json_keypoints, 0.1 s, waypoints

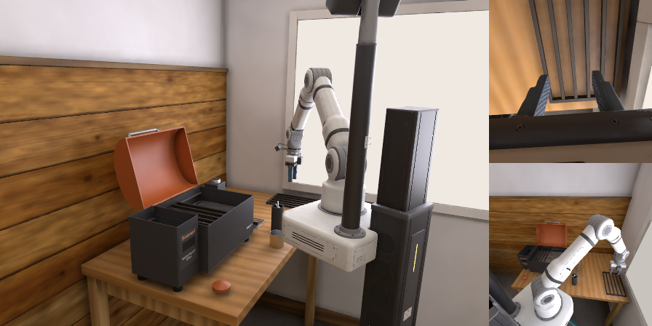R 557 -281 138, 0 0 -100, 42 -91 0, 52. Base. Camera -636 1012 631, 75 -62 -23, -63 -77 2
{"arm": {"points": [556.9, -281.5, 258.2, 542.0, -248.6, 138.3, 572.1, -313.7, 138.1]}, "base": [0.0, 0.0, 0.000]}

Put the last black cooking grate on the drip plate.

{"arm": {"points": [562.8, -298.6, 248.2, 548.2, -266.5, 128.0, 578.1, -331.6, 128.3]}, "base": [-0.6, 0.0, 0.000]}
